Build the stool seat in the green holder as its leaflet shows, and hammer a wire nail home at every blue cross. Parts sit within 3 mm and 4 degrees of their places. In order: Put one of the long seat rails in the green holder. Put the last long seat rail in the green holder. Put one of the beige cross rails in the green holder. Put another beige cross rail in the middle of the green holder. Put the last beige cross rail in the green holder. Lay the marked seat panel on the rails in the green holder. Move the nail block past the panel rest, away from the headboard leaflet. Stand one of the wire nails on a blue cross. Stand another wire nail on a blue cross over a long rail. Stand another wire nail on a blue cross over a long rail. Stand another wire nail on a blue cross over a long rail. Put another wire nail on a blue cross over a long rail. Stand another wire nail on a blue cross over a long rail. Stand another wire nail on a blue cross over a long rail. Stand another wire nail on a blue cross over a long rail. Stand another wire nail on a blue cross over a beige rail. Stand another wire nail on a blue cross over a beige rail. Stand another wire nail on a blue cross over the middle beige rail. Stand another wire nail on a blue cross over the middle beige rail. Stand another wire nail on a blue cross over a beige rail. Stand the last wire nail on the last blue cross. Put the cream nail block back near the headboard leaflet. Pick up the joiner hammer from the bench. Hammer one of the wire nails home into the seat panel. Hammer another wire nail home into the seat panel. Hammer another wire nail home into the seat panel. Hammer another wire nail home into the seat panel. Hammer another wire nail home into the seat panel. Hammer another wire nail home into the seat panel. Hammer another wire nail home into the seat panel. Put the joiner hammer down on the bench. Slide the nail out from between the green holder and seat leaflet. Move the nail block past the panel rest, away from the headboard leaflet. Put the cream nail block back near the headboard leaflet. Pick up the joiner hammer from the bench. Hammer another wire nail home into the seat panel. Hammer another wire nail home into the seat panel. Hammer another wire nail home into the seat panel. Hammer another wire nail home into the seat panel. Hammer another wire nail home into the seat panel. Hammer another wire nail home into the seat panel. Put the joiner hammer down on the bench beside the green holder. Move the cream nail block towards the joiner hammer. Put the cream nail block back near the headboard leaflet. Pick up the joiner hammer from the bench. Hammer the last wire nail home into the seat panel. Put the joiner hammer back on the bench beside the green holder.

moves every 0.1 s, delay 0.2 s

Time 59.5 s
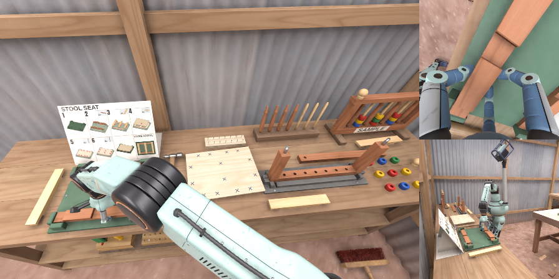C548 R400681322488599499487499599040t500462645i518513643m479512643e474575289 E495548

hold
hold
R498503499
R498506499
hold
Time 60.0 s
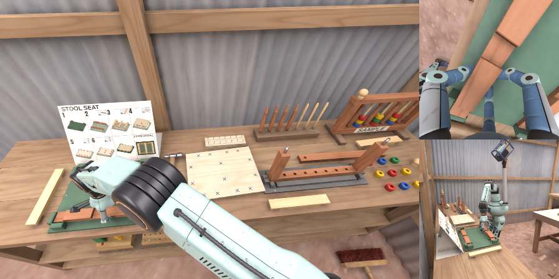C548 R400681322488599499488499599040t500462645i518513643m479512643e474574289 E495548

R499501500i504484498m502486497
hold
hold
R498499499499500500500
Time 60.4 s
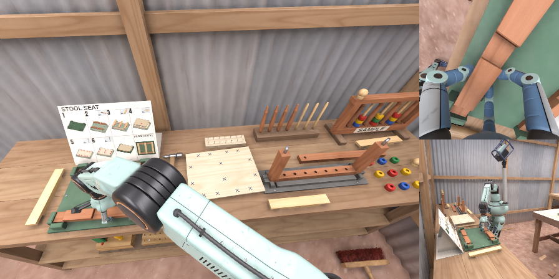C548 R400683322488599499487499599040t500462645i518513643m479512643e474575289 E495548

R497498498497498499500
hold
R498502499
R498504499499499500500
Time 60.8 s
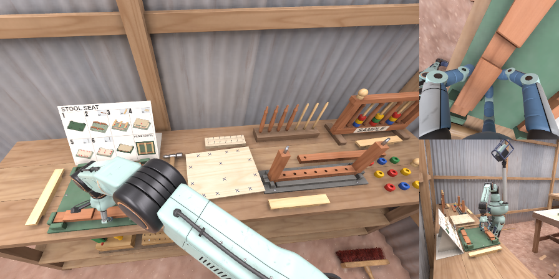C548 R399683321489599497486501599040t500462645i517513643m479512644e473576289 E495548

R498506499m503486496
R498507499
R499500500500500500500
R499496499
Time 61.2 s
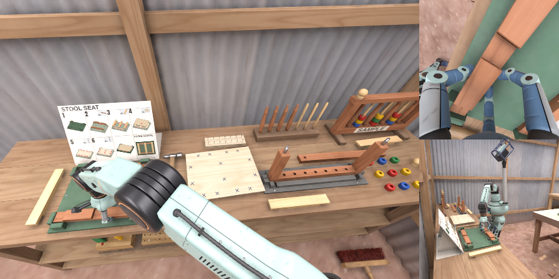C548 R399684322488599497485502599040t500462645i517513643m479511644e473578289 E495548

hold
hold
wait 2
R498503499
R498506499
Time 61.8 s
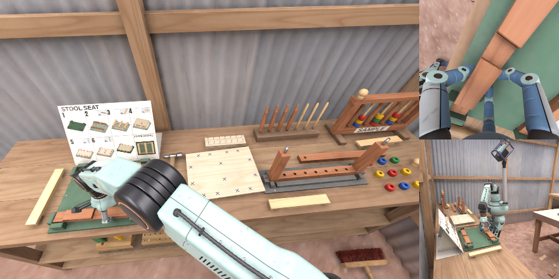C548 R400683322488599497486502599040t500462645i518513643m479512644e474577289 E495548

hold
R498503499i505484498m504486495
hold
hold
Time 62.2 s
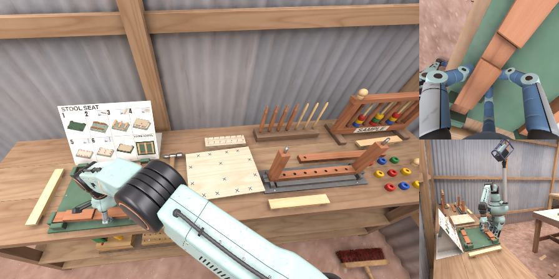C548 R399684322488599497486502599040t500462645i517513643m479511644e473578289 E495548

R498502499500500499500
R499499498501499497500
R500497498501499496500
R500497499501499497500
R500498499501499498500
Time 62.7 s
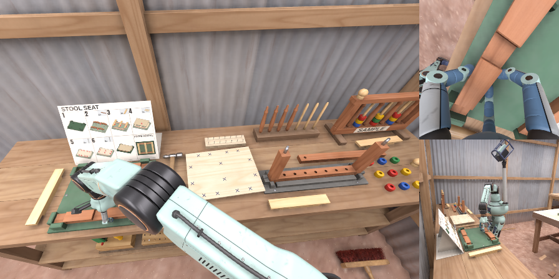C548 R400684321491600497485501599040t500462645i518513643m479512644e473578289 E495548

R501501499
R500504499
R500506499
R500506499
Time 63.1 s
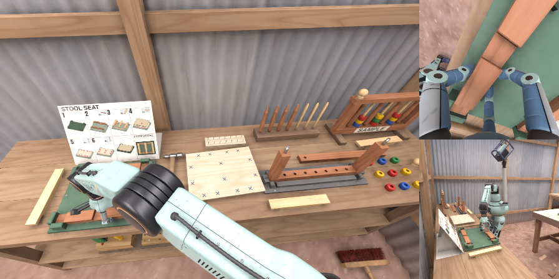C548 R400684321493600498485501599040t500462645i518513643m479512644e472579288 E495548

R501506499
R501506499
R500500500500500500500
hold
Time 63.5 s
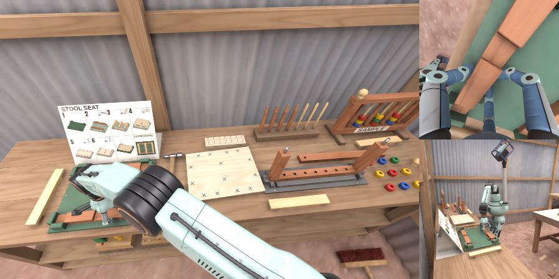C548 R400686321493600498485501599040t500463645i518513643m479512644e472581288 E495548

hold
hold
hold
R500500499500499499500
hold
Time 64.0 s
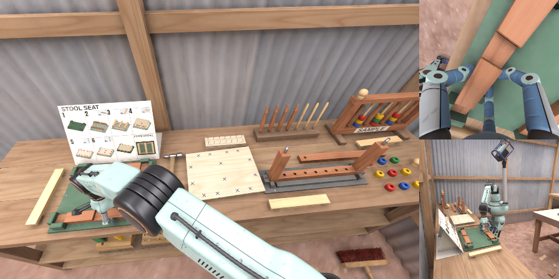C548 R400685321492600498485501599040t500463645i518513643m479512644e472580288 E495548

R501500499501499499500
hold
hold
hold
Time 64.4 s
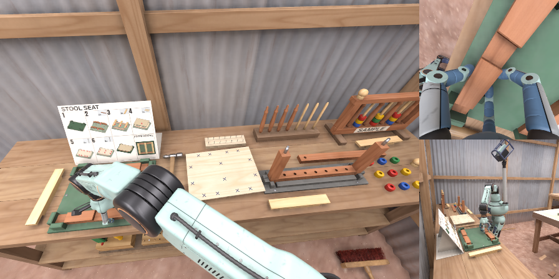C548 R400685321493600498485501599040t500463645i518513643m479512644e472580288 E495548

Rt500519494i501490498m505493497
Rt500507499i500497500m501496499
Rt500499500i501500500m499500500
R500499500t500496500i503501500m497501500
Rt500495500i505501500m495501500
Rt500493500i516506502m486506501
Rt500496501i519506503m484508502
Rt500501501i516505503m490506502
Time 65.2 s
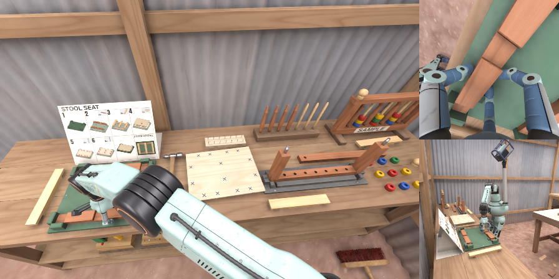C548 R400685321494600499484500599046t500459645i520516643m477514644e472580288 E495548

R500499500i506502501
R500490500m496502502
R500478500t500500501m494503501
R500464500t500499500
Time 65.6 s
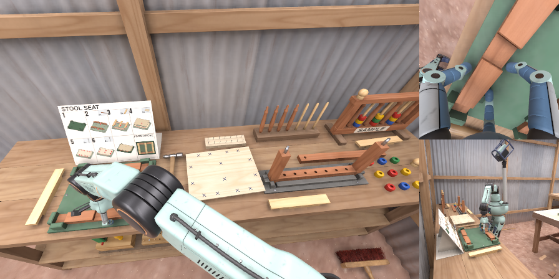C548 R400685321494600499484500599067t500457646i537521646m467520646e472580288 E495548

R504456500500501500500t500499500m499501500
R520462501499509499500i500500501
R539473502499519499500m501499500
R553486503500525499500
